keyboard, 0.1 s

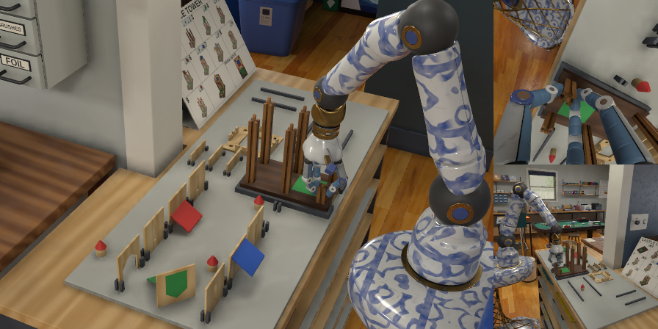R 204 920 1259, -1 100 1, -91 -1 42, 10, tips 0 -29 146, 5 1 147, -5 1 147. Base. Camera 991, 2 57 82, 100 -4 0

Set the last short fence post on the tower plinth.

> f2 z12
